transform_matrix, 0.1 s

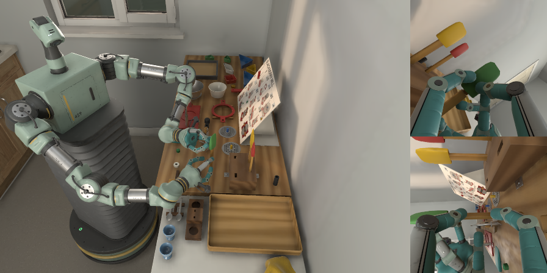R 645 107 103, 15 98 -12, -51 -3 -86, 45, tips 0 -30 147, 26 16 147, -27 15 147. L 632 144 184, 96 -9 28, -28 1 96, 14, tips 0 3 137, 21 -1 144, -21 2 143. Base. Camera 1027 -570 959, -37 64 -67, 87 50 0
right matrix: 0.847 -0.511 0.146 0.645 -0.187 -0.028 0.982 0.107 -0.498 -0.859 -0.120 0.103; gripper: 0.045; thumb: 0.000 -0.030 0.147; index: 0.026 0.016 0.147; middle: -0.027 0.015 0.147
left matrix: 0.086 -0.276 0.957 0.632 0.996 0.014 -0.086 0.144 0.010 0.961 0.277 0.184; gripper: 0.014; thumb: 0.000 0.003 0.137; index: 0.021 -0.001 0.144; middle: -0.021 0.002 0.143
base: 0.000 0.000 0.000

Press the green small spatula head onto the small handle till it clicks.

right matrix: 0.844 -0.514 0.154 0.648 -0.197 -0.030 0.980 0.128 -0.499 -0.857 -0.127 0.101
left matrix: 0.086 -0.277 0.957 0.632 0.996 0.014 -0.086 0.145 0.010 0.961 0.277 0.184; gripper: 0.000; index: -0.005 0.002 0.130; middle: 0.005 0.002 0.130
